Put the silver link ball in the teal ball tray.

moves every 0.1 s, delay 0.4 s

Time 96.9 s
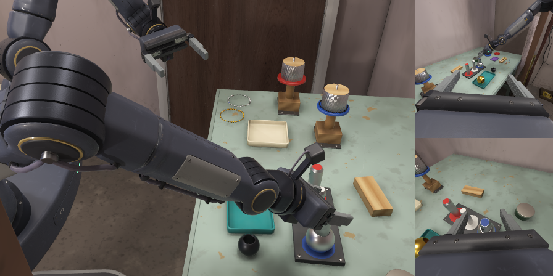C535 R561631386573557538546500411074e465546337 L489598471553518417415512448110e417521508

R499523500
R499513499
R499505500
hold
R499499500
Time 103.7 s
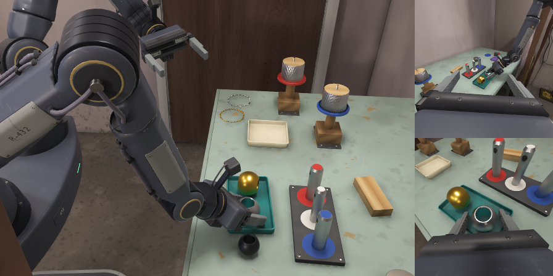C535 R526655408563563546559500420068e469544364 L489598471553518417415512448110e417521508

R479455484
R479460485500500500540
R484470488500500500540
R489481493500500500528
R495491496
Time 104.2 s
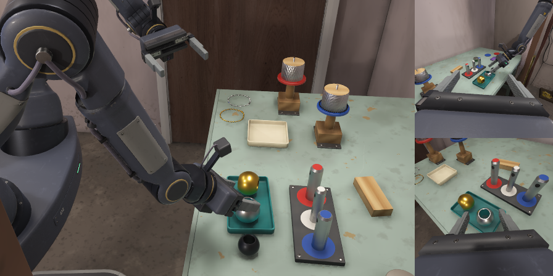C535 R520638404563563546559500419068e459532358 L489598471553518417415512448110e417521508

hold
hold
R499500500
hold
hold
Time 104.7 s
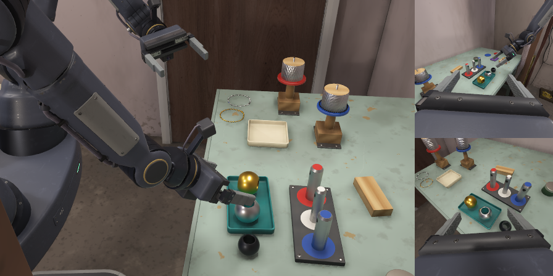C535 R515627399563563546559500419110e446522351 L489598471553518417415512448110e417521508

hold
hold
hold
hold
hold
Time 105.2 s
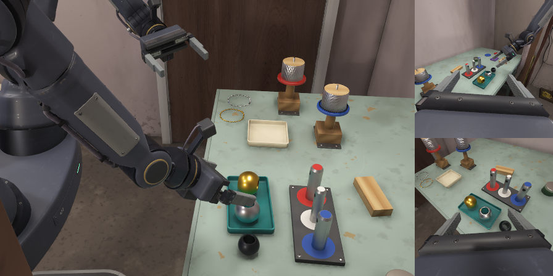C535 R515627399563563546559500419110e446522350 L489598471553518417415512448110e417521508

hold
hold
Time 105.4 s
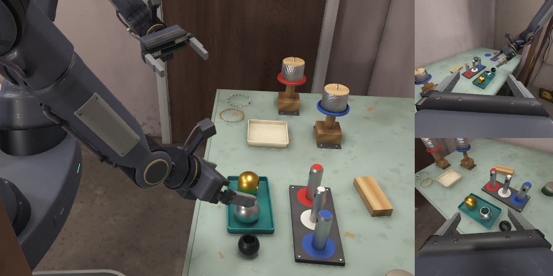C535 R515627399563563546559500419110e446522350 L489598471553518417415512448110e417521508

hold
hold
hold
hold
hold
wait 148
done
